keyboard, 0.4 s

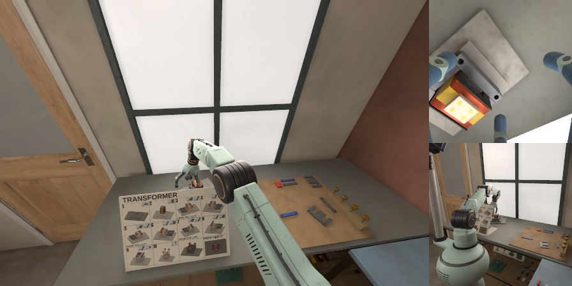R -151 632 560, -24 96 -14, -79 -11 60, 108, tips 0 -62 147, 53 31 147, -54 31 146. Base. Camera 734, 0 53 85, 100 0 0

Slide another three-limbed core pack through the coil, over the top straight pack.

> d7 r17
